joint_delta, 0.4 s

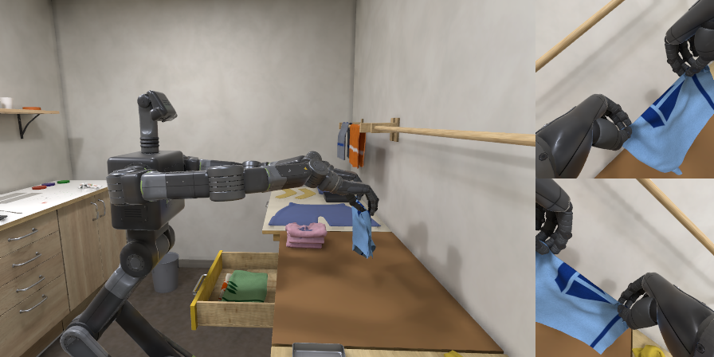R joints 97 18 -97 58 48 -43 58, 759 -96 1094, 43 3 -90, 90 7 43, 0, tips 17 44 121, 21 58 125, 4 58 125, -13 53 122, -28 55 110. L joints 83 16 -63 55 47 -45 24, 759 82 1097, 41 -12 -90, -87 26 -43, 0, tips 17 -44 122, 21 -59 125, 4 -57 125, -12 -53 122, -27 -55 109. Torso joints 322. Base. Camera 498 -1132 1390, -6 98 -18, 100 6 -1

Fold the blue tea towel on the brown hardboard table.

R441516497538396512585500t500510496i499490497m500496498r500500500l500501500 L431518496542432539550500t501488495i499511496m500505498r500500500l500500500 B500500500
